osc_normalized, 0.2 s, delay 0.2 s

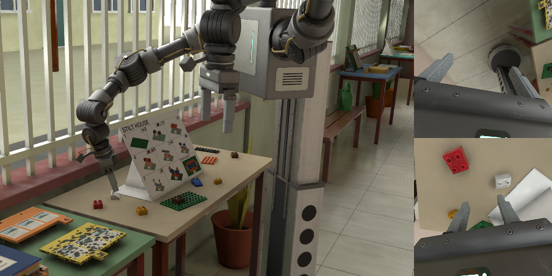R 499 -232 71, -30 5 -95, -16 -99 0, 54. L 427 469 466, 0 0 -100, 0 -100 0, 110. Base. Camera 894 1480 725, -39 -88 -26, -92 39 4

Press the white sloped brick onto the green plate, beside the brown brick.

[-0.010, -0.045, -0.063, -0.005, 0.000, -0.009, 0.02, 0.000, 0.000, 0.000, 0.000, 0.000, 0.000, -1.00, 0.000, 0.000, 0.000]
